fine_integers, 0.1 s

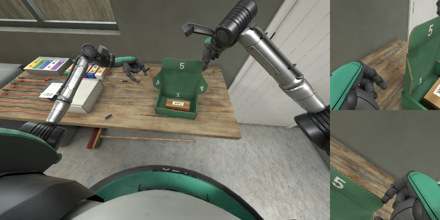R 531 -93 251, 10 0 -99, 99 -5 10, 14, tips 15 26 124, 15 67 125, 6 44 74, -10 41 66, -21 39 60. L 522 193 166, -15 -55 -82, -87 46 -15, 27, tips 15 -18 124, 15 -76 125, 7 -44 74, -10 -40 66, -21 -39 59. Base. Head 8 53. Camera 93 9 528, 56 8 -82, 14 -99 -1
53129,-9313,25146,22217,21145,1061,1394,1478,2646,12429,1521,6723,12532,618,4357,7416,-973,4053,6617,-2130,3931,5994,52229,19340,16553,13151,-23028,5939,2712,1513,-1764,12389,1497,-7577,12533,653,-4374,7410,-960,-4016,6603,-2103,-3895,5920,0,0,0,1382,9246

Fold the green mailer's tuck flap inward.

53518,-4156,25123,22316,21067,1150,1400,1456,2641,12445,1496,6736,12532,604,4386,7343,-973,4053,6623,-2146,3951,5964,53162,19287,16776,13206,-21187,6526,2707,1520,-1744,12390,1491,-7525,12528,650,-4374,7419,-967,-4030,6576,-2094,-3912,5964,1,16,-1,1380,9246
